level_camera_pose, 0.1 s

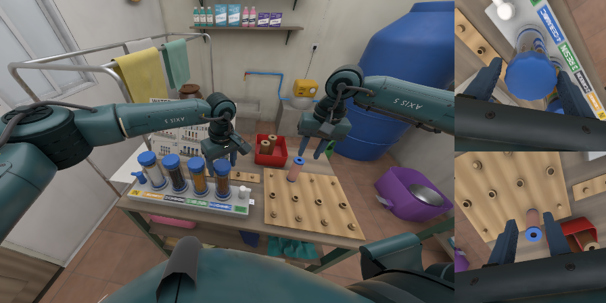R 251 317 344, -1 100 -1, -96 -1 28, 34. L -17 374 337, 0 100 0, -85 0 -53, 71. Base. Head -13 42. Camera 561, 0 67 74, 100 0 0
R563579336499600499404499528034 L496593334500600500415500447071 B500500500 E500500

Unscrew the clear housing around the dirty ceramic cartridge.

L496593334500600500401500488031
